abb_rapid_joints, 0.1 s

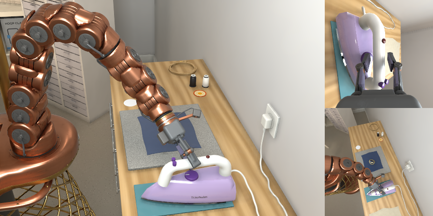R joints 15 6 6 31 72 -13 59, 557 -321 133, 43 -67 -60, -1 -67 74, 46. Torso joints 584. Camera 335 -1083 838, 14 83 -55, 99 -16 1
MoveAbsJ [15.3,6.0,6.0,31.0,72.4,-13.2,59.4], vmax, fine, tool0;
g_MoveTo 45.6;
Set_torso [583.9];

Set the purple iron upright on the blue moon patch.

g_MoveTo 5.5;
